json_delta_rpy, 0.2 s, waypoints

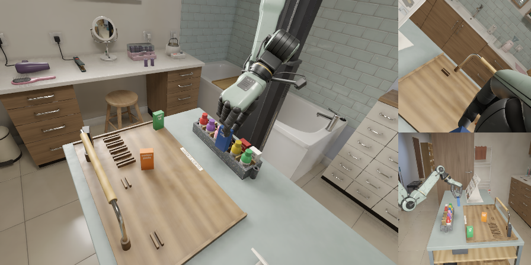R 553 282 186, 5 -8 -100, 100 1 5, 8, tips 20 37 148, 22 73 150, 8 54 76, -14 52 68. Base. Camera 966 550 527, -57 -55 -61, -75 65 12

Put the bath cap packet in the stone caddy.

{"arm": {"position": {"x": -85.4, "y": -28.4, "z": 18.1}, "rotation": {"roll": -0.9, "pitch": 1.5, "yaw": -3.5}, "grip": 0.00, "thumb": {"thumb_x": 1.0, "thumb_y": 8.6, "thumb_z": -2.0}, "index": {"index_x": 1.6, "index_y": -8.9, "index_z": -2.3}, "middle": {"middle_x": 0.0, "middle_y": 0.0, "middle_z": -0.1}, "ring": {"ring_x": 0.0, "ring_y": 0.1, "ring_z": 0.0}}}
